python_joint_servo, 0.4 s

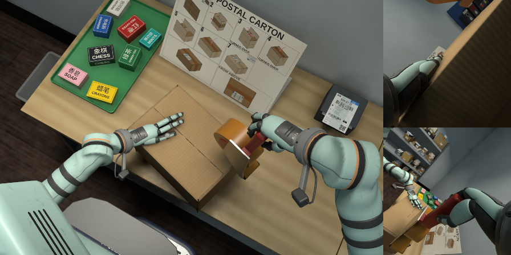R joints 49 61 -10 117 -102 94 139, 384 -170 507, 8 26 -96, 29 92 27, 16, tips 14 23 105, 20 51 106, 2 53 105. L joints -10 6 -22 119 27 -52 2, 384 74 160, 39 -21 -90, -79 43 -44, 23, tips 41 -89 62, 22 -121 81, 4 -129 85. Torso joints 397. Base. Camera 90 -176 1245, 31 16 -94, 49 -87 1
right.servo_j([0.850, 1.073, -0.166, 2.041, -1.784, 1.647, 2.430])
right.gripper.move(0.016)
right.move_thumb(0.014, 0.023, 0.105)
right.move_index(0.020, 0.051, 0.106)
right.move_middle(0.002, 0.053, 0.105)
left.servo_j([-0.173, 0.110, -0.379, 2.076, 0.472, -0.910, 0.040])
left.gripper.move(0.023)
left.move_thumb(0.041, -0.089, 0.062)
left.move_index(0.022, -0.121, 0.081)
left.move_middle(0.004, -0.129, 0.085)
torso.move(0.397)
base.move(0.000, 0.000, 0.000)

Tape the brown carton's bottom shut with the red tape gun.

right.servo_j([1.102, 0.876, -0.380, 1.968, -1.935, 1.579, 2.630])
right.gripper.move(0.001)
right.move_thumb(0.016, 0.051, 0.093)
right.move_index(0.017, 0.034, 0.098)
right.move_middle(0.004, 0.041, 0.100)
left.servo_j([-0.161, 0.110, -0.377, 2.058, 0.480, -0.947, 0.048])
left.gripper.move(0.009)
left.move_thumb(0.040, -0.089, 0.063)
left.move_index(0.023, -0.115, 0.087)
left.move_middle(0.006, -0.118, 0.096)
